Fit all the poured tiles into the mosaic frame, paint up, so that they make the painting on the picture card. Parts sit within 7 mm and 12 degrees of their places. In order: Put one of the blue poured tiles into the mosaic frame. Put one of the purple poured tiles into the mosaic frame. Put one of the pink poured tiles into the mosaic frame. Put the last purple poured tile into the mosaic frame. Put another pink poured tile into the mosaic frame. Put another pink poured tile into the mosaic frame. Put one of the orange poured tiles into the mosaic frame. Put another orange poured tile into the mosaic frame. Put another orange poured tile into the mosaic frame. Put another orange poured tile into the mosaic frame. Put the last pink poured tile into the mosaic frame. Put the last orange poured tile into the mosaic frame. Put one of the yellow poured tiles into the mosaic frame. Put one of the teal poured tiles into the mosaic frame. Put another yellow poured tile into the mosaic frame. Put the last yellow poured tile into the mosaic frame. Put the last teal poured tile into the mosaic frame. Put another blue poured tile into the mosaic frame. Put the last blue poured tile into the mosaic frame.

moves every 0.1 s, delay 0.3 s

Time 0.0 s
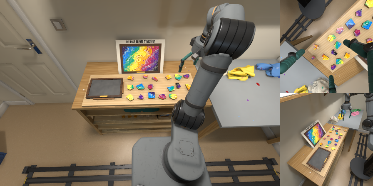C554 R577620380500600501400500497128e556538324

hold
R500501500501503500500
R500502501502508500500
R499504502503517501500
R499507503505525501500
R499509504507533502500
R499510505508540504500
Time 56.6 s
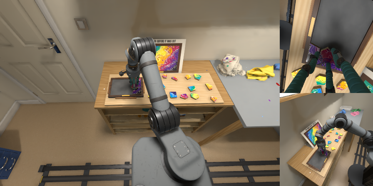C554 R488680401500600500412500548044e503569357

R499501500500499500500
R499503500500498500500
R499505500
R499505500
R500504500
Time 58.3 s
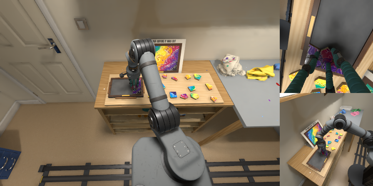C554 R488683401500600500411500546048e503571359

hold
R500495500
R500488500
R504486499500498500500
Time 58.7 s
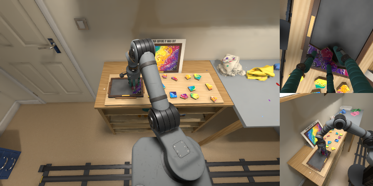C554 R488683401500600500411500546062e503571359

R511489498500495500500
R522493496500491500500
R533494494500486500500
R544496491499481500500e525487497
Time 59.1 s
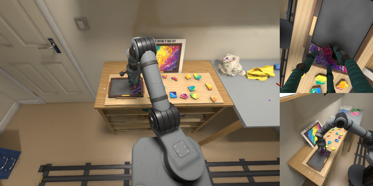C554 R491678400500600500409500541062e505567357

R552498490499478500500
R555500489499476500500
R557500490499476500500
R557500490499476500500
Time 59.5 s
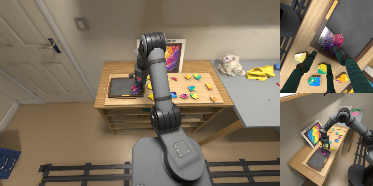C554 R509676397500600501401500517062e516561356

R556500489500475500500
R556500489500475500500
R556500489499476499500
R557500490499476499500
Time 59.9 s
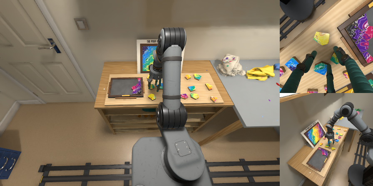C554 R534677393499600501402499479062e534557355

R556500490499476500500
R556500489500475500500
R557501489500475500500
R552503491500478500500
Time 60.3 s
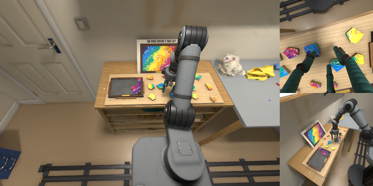C554 R562677387499600500420500441062e552556353

R545505493500481500500
R534509494500485499500
R523513496500490499500
R512511498500494499500
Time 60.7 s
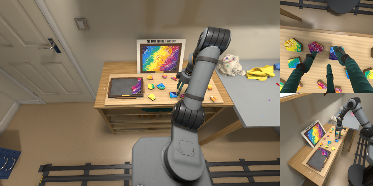C554 R582678384499600500440500420062e569557351

hold
R500500500
hold
hold
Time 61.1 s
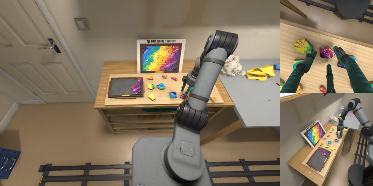C554 R589682383500600500449500414062e575560352

R501503500
R502508500
R502512500
R501513500
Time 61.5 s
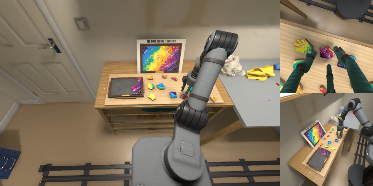C554 R589683383500600500449500414062e575560352

R500511500
R499508500
R499505500
R500502500
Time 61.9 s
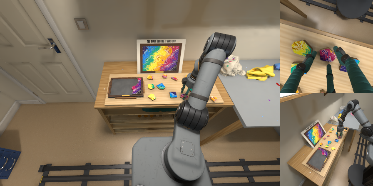C554 R590688383500600500449500414062e576564354

hold
hold
R500500500500500500479
hold
hold
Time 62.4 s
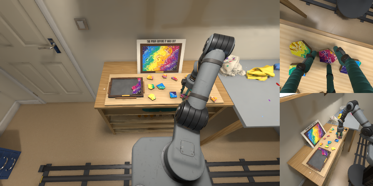C554 R590689383500600500449500414062e576564355

hold
hold
hold
R500497500500500500493
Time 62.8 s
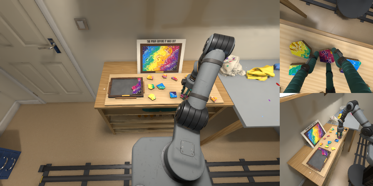C554 R590689383500600500449500414047e576564355

R500488500500500500504
R498480500500501500500
R492478500500504500500
R483480501499509500500
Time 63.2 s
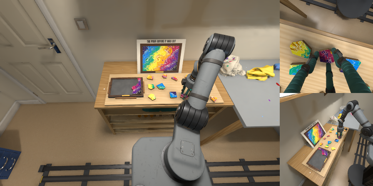C554 R589687383500600500449500414046e576563354

R470483502499515500500
R458488504500520500500
R447494504500525500500
R440498505500529500500
